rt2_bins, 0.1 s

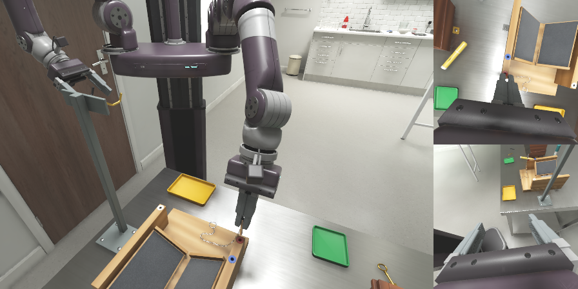R 287 -219 1118, 32 70 -64, 92 -39 3, 94. L 665 184 1002, 31 -16 -94, -47 -88 0, 5. Base. Camera 950 106 1377, -83 6 -56, 6 100 1

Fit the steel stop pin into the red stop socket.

0 128 128 128 128 128 128 0 129 127 127 128 128 128 255 128 128 128
